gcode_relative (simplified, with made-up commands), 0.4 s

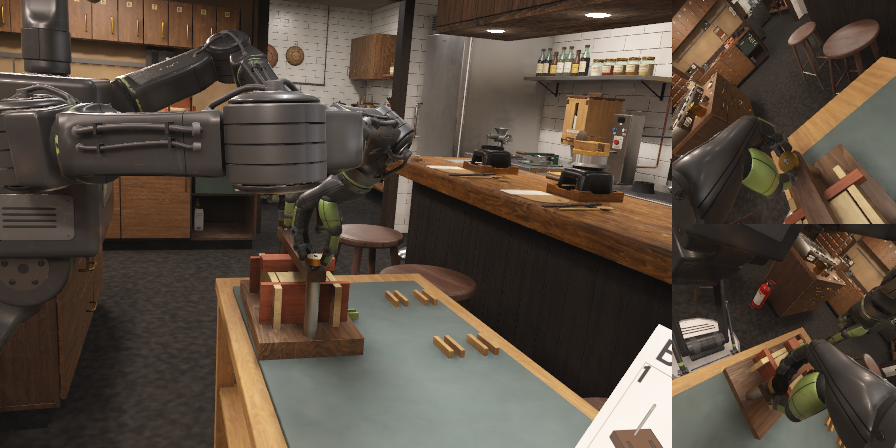R 413 -122 176, 0 1 -100, -47 88 0, 25, tips 15 27 124, 24 67 125, 7 66 125, -10 40 63, -21 40 57. L 420 134 176, 0 1 -100, -13 -99 -1, 26, tips 15 -25 124, 23 -66 125, 6 -67 125, -10 -40 65, -22 -39 58. Base. Camera 179 -949 422, 29 93 -22, 96 -29 7

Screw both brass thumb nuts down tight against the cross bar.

T1 G91 G1 X-1.0 Y-0.8 Z-0.4 A0.0 B0.5 C-25.1 S9.6
T1 M100 (thumb) 0.2 1.1 -0.4
T1 M100 (index) -0.4 -2.0 -0.4
T1 M100 (middle) 0.0 -1.3 0.2
T1 M100 (ring) 0.1 -0.1 -4.2
T1 M100 (little) -0.1 1.3 -2.3
T2 G91 G1 X1.3 Y-0.4 Z-0.4 A-0.7 B0.2 C-25.2 S10.1
T2 M100 (index) 0.5 1.5 0.4
T2 M100 (middle) 0.0 1.3 -0.5
T2 M100 (ring) 0.0 0.0 -2.2
T2 M100 (little) 1.5 0.0 -1.9
